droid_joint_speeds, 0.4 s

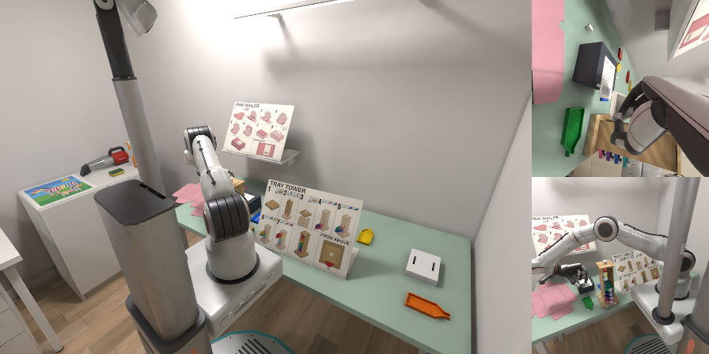R joints -65 60 62 -83 134 37, 377 413 927, -38 -62 -68, 84 -54 1, 4, tips 25 48 154, 26 82 156, 9 64 89, -15 60 80, -31 59 73. Torso joints 571. Base. Camera -308 -504 1561, 66 62 -42, 66 -75 -5

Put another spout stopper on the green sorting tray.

[0.04, 0.07, -0.08, 0.06, 0.31, 0.06, 1.00, 0.000, 0.000, 0.000, 0.000, 0.000, 0.000, 0.000, 0.000, 0.000, 0.000, 0.000, 0.000, 0.000, 0.000, 0.000, 0.000, 0.000, 0.000, 0.000]
